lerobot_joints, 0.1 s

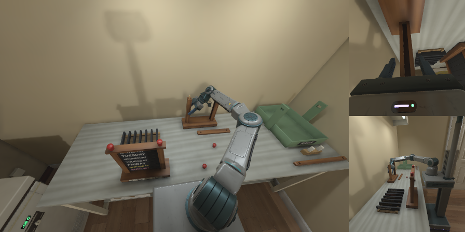R joints 51 84 80 67 141 -74 98, 676 -74 167, 2 66 -75, -100 3 0, 60. Torso joints 605. Base. Camera 4 139 799, 70 -10 -71, -14 -99 0
{"j1.pos": 51.3, "j2.pos": 83.7, "j3.pos": 79.7, "j4.pos": 67.0, "j5.pos": 141.2, "j6.pos": -74.3, "j7.pos": 97.8, "grip.pos": 54, "t1.pos": 605.3, "forward.pos": 0.0, "left.pos": 0.0, "turn_left.pos": 0.0}

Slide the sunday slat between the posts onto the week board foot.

{"j1.pos": 51.5, "j2.pos": 81.6, "j3.pos": 80.8, "j4.pos": 66.1, "j5.pos": 142.5, "j6.pos": -76.4, "j7.pos": 98.4, "grip.pos": 54, "t1.pos": 605.4, "forward.pos": 0.0, "left.pos": 0.0, "turn_left.pos": 0.0}
